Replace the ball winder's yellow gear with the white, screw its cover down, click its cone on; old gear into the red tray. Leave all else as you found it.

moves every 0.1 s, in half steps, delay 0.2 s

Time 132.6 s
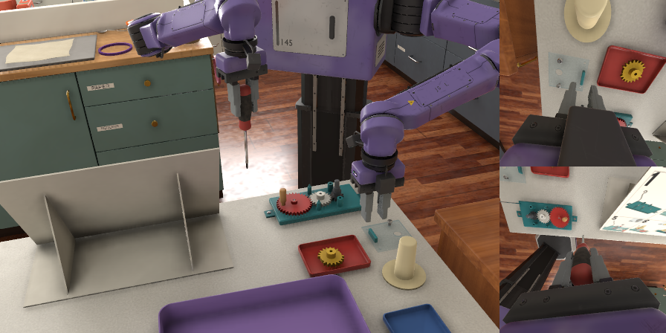C532 R490620495499600500412499452030e433592550 L556669461500600500403500477026e629587491

L500504500
L500524500
L502548498
L502562498
L502562498
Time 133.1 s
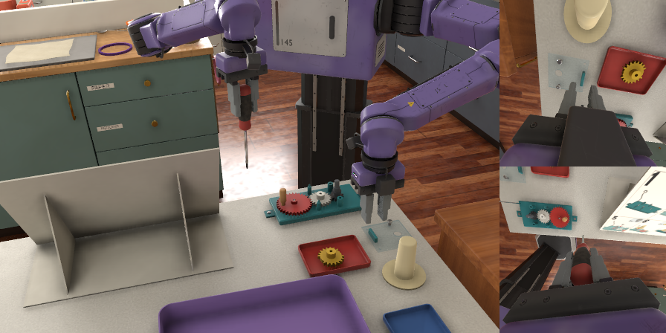C532 R490620495499600500412499452030e433592550 L556672461500600500403500477026e629587490

L502554500
L502544500
L500530502
hold
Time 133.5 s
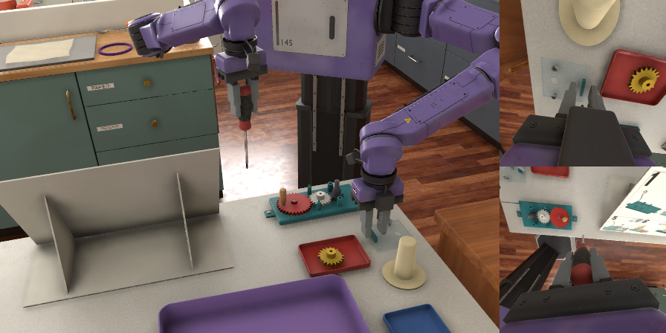C532 R490620494499600500412499452030e433592550 L556681461500600500403500477026e627590489

hold
L500502500500500500475
hold
hold
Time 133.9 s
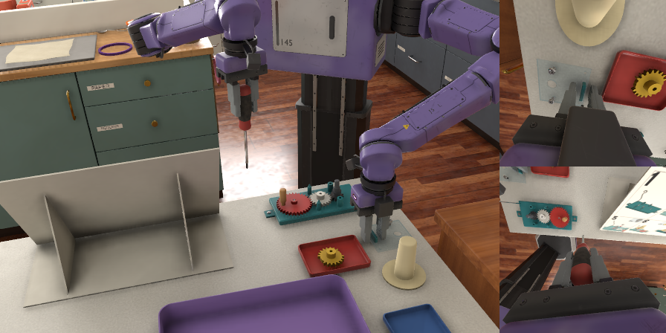C532 R490620495499600500412499452030e433592550 L556683461500600500403500477008e626591489

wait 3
L500492500e504504502
L500482500
L500466502
L498450502
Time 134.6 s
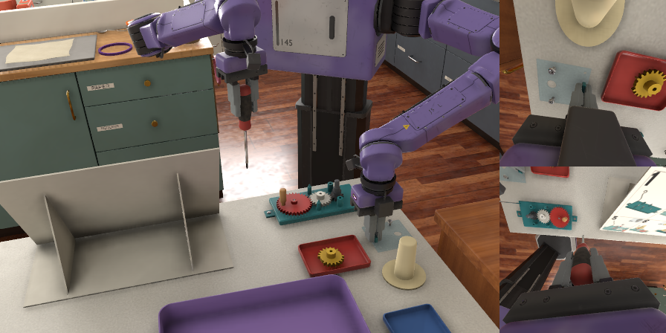C532 R490620495499600500412499452030e433592550 L556682461500600500403500477006e626591489

L493436508
L487424515
L476408528e508470505
L463392542
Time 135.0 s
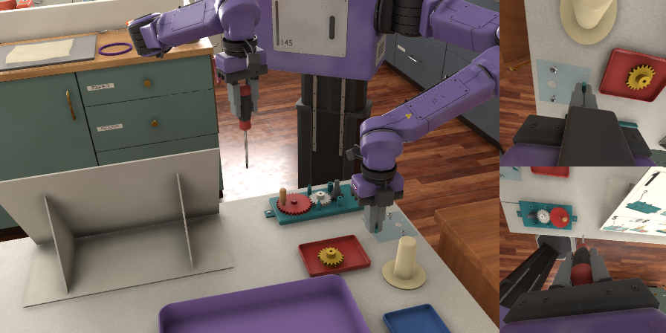C532 R490620495499600500412499452030e433592550 L555674462500600500403500477006e628588490

L455380549
L448378557
L439396568e473452490
L431422580e455462483
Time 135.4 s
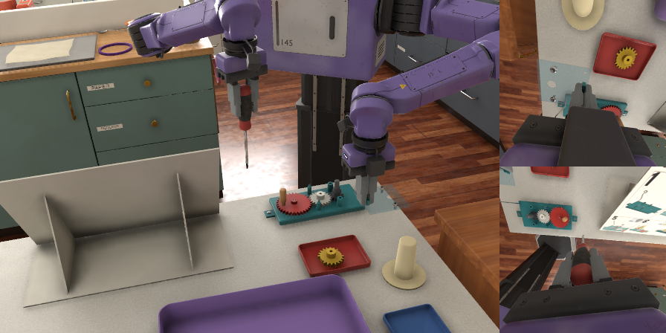C532 R490620495499600500412499452030e433592550 L549657468500600500403500477006e628581490

L420460593
L413492600
L413528598e414496468
L422556589
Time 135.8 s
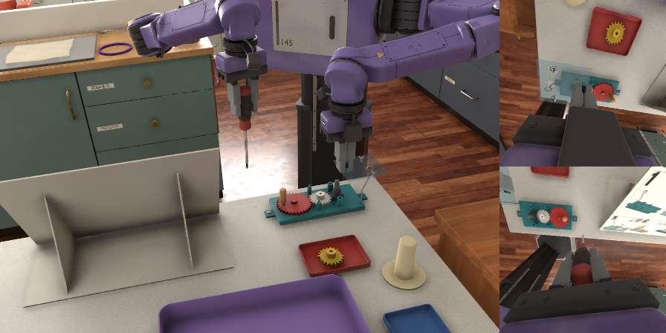C532 R490620495499600500412499452030e433592550 L538648481501600500403501477006e620576487

L441574566
L463580544
L480576523
L491566511e482536493
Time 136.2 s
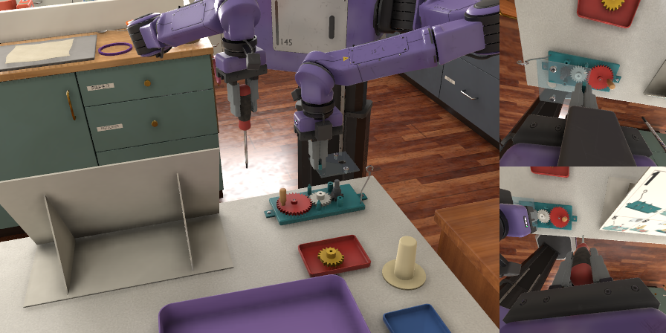C532 R490620495499600500412499452030e433592550 L528657492501600500403501477006e607578483

L498546504
hold
hold
hold
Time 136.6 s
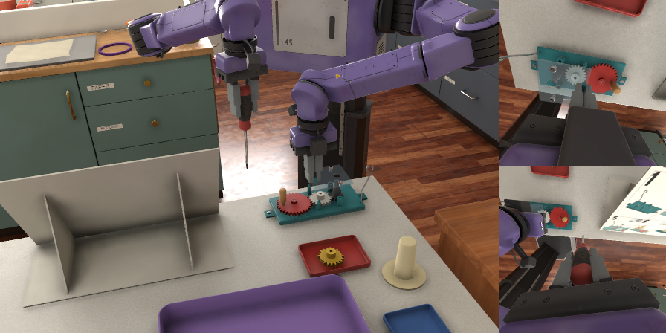C532 R490620495499600500412499452030e433592550 L527665494500600500403500477006e605582482

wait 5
L500502500
L500506500
L500510498
L500514498
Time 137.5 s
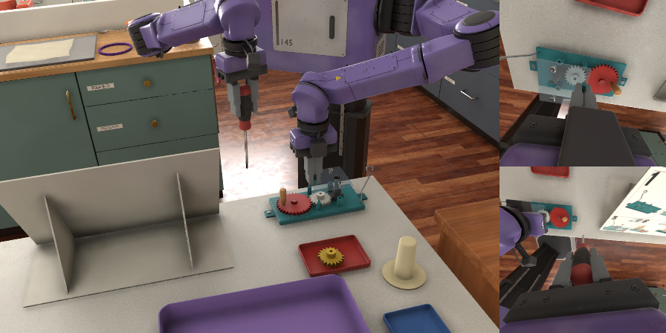C532 R490620495499600500412499452030e433592550 L527666494500600500403500477006e605583482

L500514500
L500514500
L500512500
L500512500
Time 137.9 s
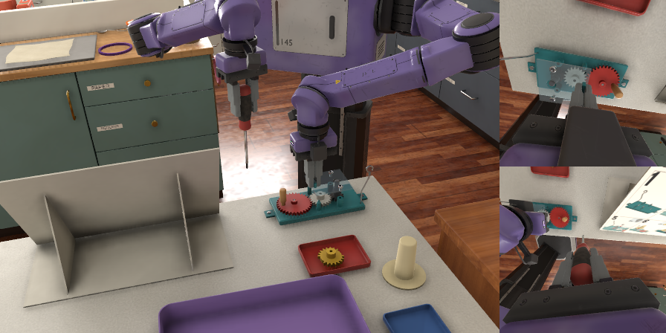C532 R490620495499600500412499452030e433592550 L527668493500600500403500477006e604584482

L500514500
L500514500
L500514500
L500510500
